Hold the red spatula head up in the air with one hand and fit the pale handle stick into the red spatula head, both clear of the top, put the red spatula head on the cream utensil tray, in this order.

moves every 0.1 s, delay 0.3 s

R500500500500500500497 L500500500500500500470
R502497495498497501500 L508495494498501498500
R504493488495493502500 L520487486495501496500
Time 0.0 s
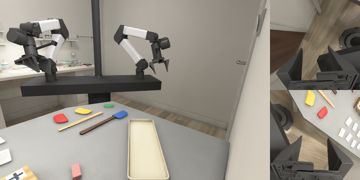C517 R386541431530589465490467406075 L545544480524592470403526501075

R508493482493486505500 L526485473496509492500
R513495476492478509500 L526485460498520487500
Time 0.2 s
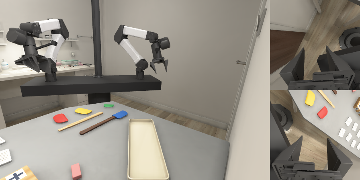C517 R386541431530589465491467406072 L545544480524592470403525501053

R516497471490471512500 L517486449499533482500
R517502469490467514500 L501489445500542478500
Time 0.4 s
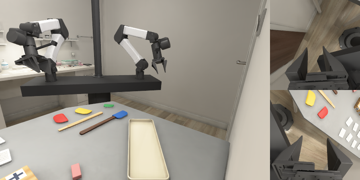C517 R387541431531589468494468405072 L546544479523593470403524501045

R516506470490465515500 L488493448502547476500
R516508470490464515500 L478493450501549474500
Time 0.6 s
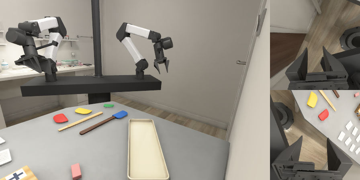C517 R390541429532590470506467406072 L548543473523592467405528512045

R516509471490463515500 L474493451501549474500
R517509472490462515500 L472493451500550473500
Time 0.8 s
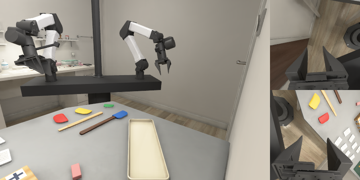C517 R393542426531591474522466408072 L545544466521591463411534532045

R517510473491462514500 L471493450500549473500
R517510474491461514500 L469493450498549472500
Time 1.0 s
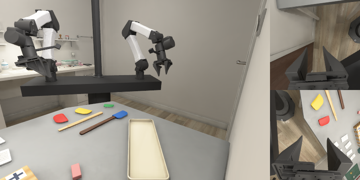C517 R395544423530593477538467414072 L540544460520589459425541552045

R515511478494461513500 L467493450497549472500
R513512484497461514500 L464493450496549472500
